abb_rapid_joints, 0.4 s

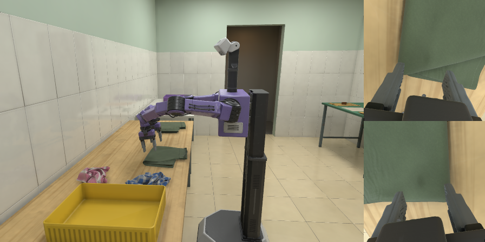R joints 84 14 88 65 -53 -109 -8, 559 -50 90, -15 -1 -99, 99 6 -15, 58. L joints 102 23 59 76 -39 -88 -17, 553 132 89, -14 0 -99, -99 -6 14, 59. Torso joints 730. Base. Camera 151 1480 616, 14 -96 -24, -99 -14 -1
T_ROB_R: MoveAbsJ [83.9,14.1,87.5,64.7,-52.5,-108.9,-7.9], vmax, fine, tool0;
T_ROB_R: g_MoveTo 58.4;
T_ROB_L: MoveAbsJ [102.5,23.4,59.0,75.9,-39.3,-88.1,-17.0], vmax, fine, tool0;
T_ROB_L: g_MoveTo 58.6;
Set_torso [729.8];
Set_base [0.0,0.0,0.0];

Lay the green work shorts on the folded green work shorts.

T_ROB_R: MoveAbsJ [82.5,8.6,87.3,52.9,-52.0,-109.6,-13.8], vmax, fine, tool0;
T_ROB_R: g_MoveTo 55.3;
T_ROB_L: MoveAbsJ [98.5,19.0,59.4,65.2,-36.2,-90.6,-21.5], vmax, fine, tool0;
T_ROB_L: g_MoveTo 55.6;
Set_base [-0.2,0.0,0.0];
